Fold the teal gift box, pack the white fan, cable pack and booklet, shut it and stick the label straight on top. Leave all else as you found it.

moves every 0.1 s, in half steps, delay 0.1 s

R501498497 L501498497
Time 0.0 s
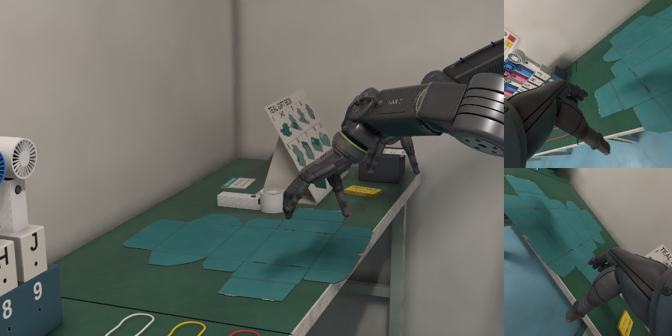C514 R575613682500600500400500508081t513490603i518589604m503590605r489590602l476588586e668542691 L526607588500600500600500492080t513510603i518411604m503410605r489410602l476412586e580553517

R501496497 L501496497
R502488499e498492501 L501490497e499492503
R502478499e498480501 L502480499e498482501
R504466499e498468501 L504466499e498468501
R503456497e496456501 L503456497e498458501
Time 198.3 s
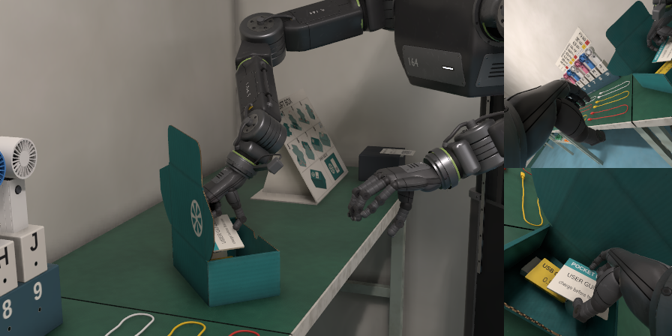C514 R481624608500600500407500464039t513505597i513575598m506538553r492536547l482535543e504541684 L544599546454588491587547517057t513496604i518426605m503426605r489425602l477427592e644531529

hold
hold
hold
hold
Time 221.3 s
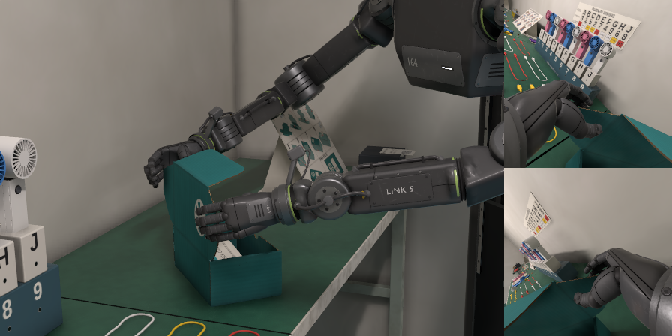C514 R456601634496531405400500505038t513514604i518564605m503565605r490565602l477567591e527572731 L481601567436531570574500567036t513485605i518436605m504437605r490436602l477434592e600573546

L504498502
Rt500502500i500498500m500497500r500497500l500496500 Lt500495500i500502500m500503500r500503500l500502500
Rt500504500i500496500m500495500r500495500l500494500 Lt500493500i500505500m500505500r500505500l500504500
Rt500504500i500496500m500495500r500495500l500494500 Lt500493500m500505500r500505500
Rt500504500i500496500m500495500r500495500l500494500 Lt500494500i500505500m500505500r500505500l500504500
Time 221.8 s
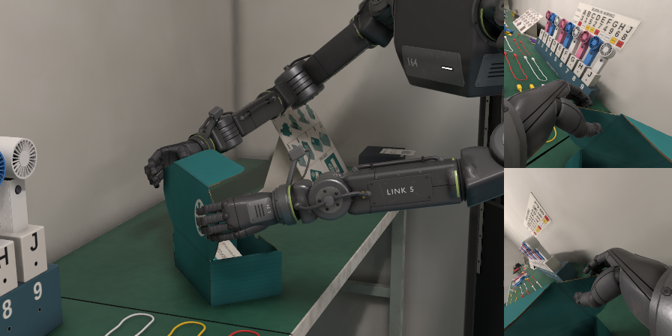C514 R456601634496531405400500504034t513516604i518563605m503562605r490562602l477563591e527571731 L482601567436531570574500567030t513482605i518438605m504439605r490439602l477436592e600574546

Rt500503500i500496500m500495500r500495500l500495500 Lt500495500i500504500m500505500r500505500l500504500
Rt500503500i500496500m500495500r500495500l500495500 Lt500495500i500504500m500505500r500505500l500504500
Rt500503500i500496500m500495500r500495500l500495500 Lt500495500i500505500m500505500r500505500l500505500
Rt500504500i500496500m500495500r500495500l500496500 Lt500494500i500505500m500505500r500505500l500505500
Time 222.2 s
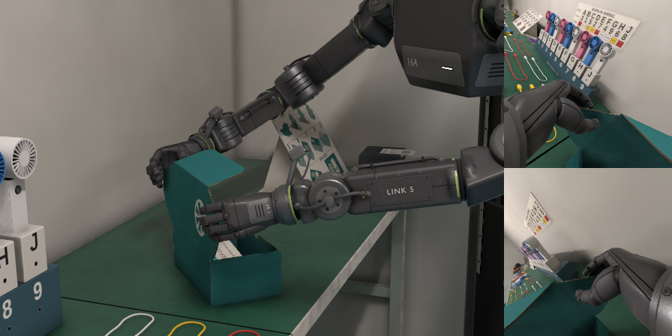C514 R456601634496531405400500504024t513520604i518557605m503556605r490556602l477556591e527571731 L482601567436531570574500567017t513475605i518444605m504446605r490445602l477441592e600574546

Rt500504500i500496500m500495500r500495500l500496500 Lt500494500i500505500m500505500r500505500l500506500
Rt499504500i500496500m500495500r500495500l500496500 Lt500494500i500505500m500505500r500505500l500506500
Rt499504500i500496500m500495500r500495500l500496500 Lt500499499i500505500m500505500r500505500l500501500
Rt500504500i500496500m500495500r500495500l500496500 Li500505500m500506500r500505500
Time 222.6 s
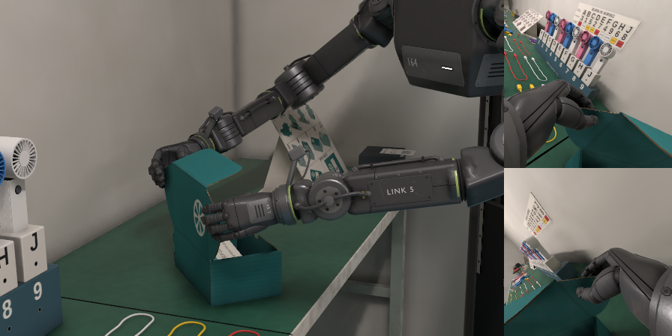C514 R456601634496531405400500504014t513524604i518553605m503550605r490550602l477551591e527571731 L482601567436531570574500567006t513470605i518450605m504452606r490451602l477447592e600574546

Rt500504500i500496500m500495500r500495500l500501500 Li500505500r500501500
Rt500504500i500495500m500495500r500496500 Lt500498500i500505500m500501500r500501499l500501500
Rt500505500i500495500r500497500 Lt500493498i499501499m500500499r500502499
Rt500499500i500495500r500499499 Lt501488497i499502498m500502498r500502499
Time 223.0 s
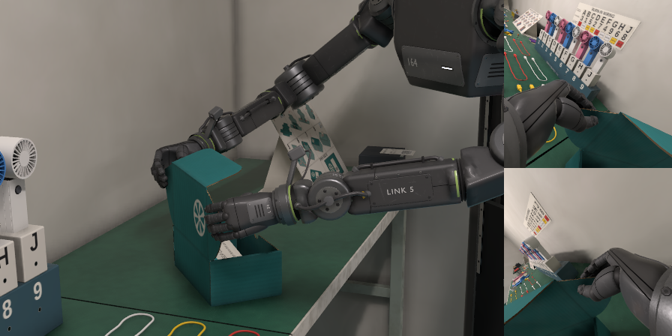C514 R456601634496531405400500504005t513528604i518548605m503544606r489545603l477550592e527571731 L482601567436531570574500567002t513471605i518456606m504456606r490454602l477447592e600574546

Rt500502499i500498500r500498499 Lt501487495i499503497l500502499
Rt501507498i499498499m500498499 Lm500504498r500503499
Rt501512496i499497498m500497498 Lt501489496i500504498m500505498
Rt501512496i499497498m500496498r501498499
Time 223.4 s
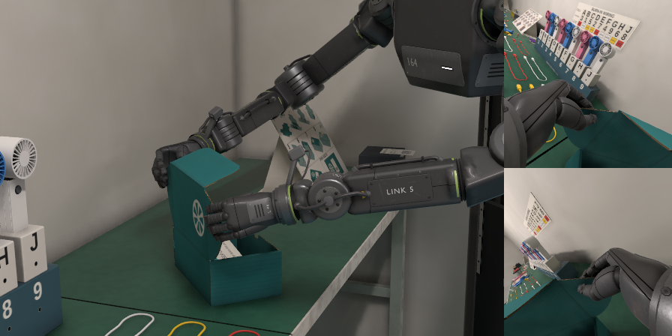C514 R456601634496531405400500504001t513529604i518543605m503543606r489544602l477551592e527571731 L482601567436531570574500567000t513468604i517457604m504456605r489454602l477449591e600574546

Ri500497498m501495497r501497499 Lm500504498
Li500504499
hold
hold
hold
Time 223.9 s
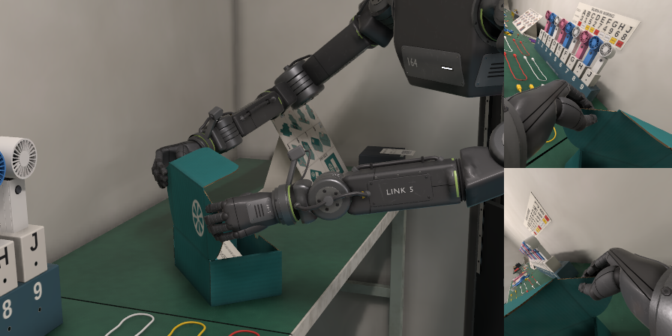C514 R456601634496531405400500504000t513531604i518542604m504542605r490544603l477551592e527572731 L481601567436531570574500567000t513468604i518457604m503456605r489454602l477449591e600574546

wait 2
Le494490493
hold
Le492484488
hold
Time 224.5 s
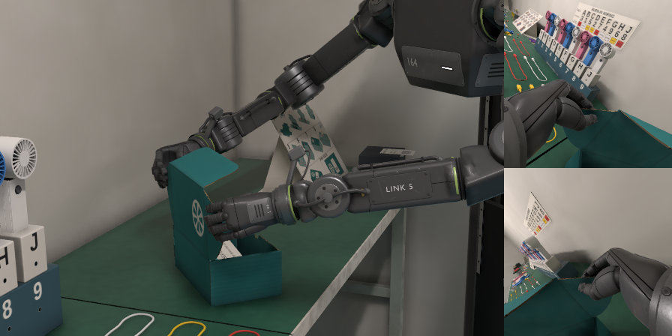C514 R456601634496531405400500504000t513531604i518542604m504542605r490544603l477551592e527572731 L481601567436531570574500568000t513468604i518457604m503456605r489454602l477449591e600573545

hold
Le493486491
R506498500500506500500 L507498505500494500500
R513498501500516500500 L513498510500482500500e518528520
